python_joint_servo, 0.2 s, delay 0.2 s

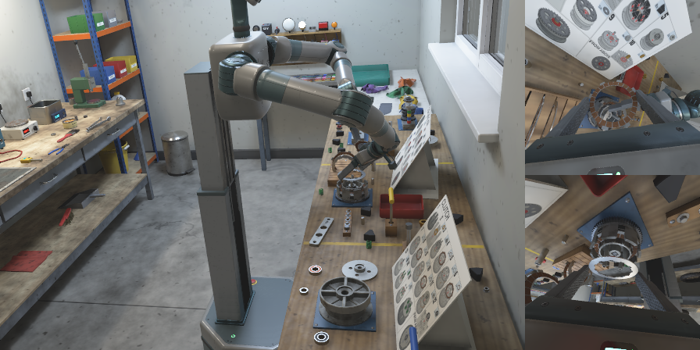R joints 80 22 -121 89 -43 50 78, 448 1 120, -54 47 -70, -66 -75 0, 111. L joints 73 52 -105 128 40 -43 128, 515 111 184, 34 -51 -79, 44 -66 61, 110. Torso joints 918. Base. Camera 543 -1889 953, -22 89 -40, 98 20 -10
right.servo_j([1.401, 0.385, -2.110, 1.555, -0.751, 0.880, 1.355])
right.gripper.move(0.111)
left.servo_j([1.277, 0.899, -1.833, 2.237, 0.706, -0.743, 2.234])
left.gripper.move(0.110)
torso.move(0.918)
base.move(0.000, 0.000, 0.000)

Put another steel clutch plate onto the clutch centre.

right.servo_j([1.349, 0.371, -2.110, 1.493, -0.757, 0.879, 1.319])
right.gripper.move(0.099)
left.servo_j([1.277, 0.900, -1.833, 2.237, 0.705, -0.742, 2.234])
left.gripper.move(0.099)
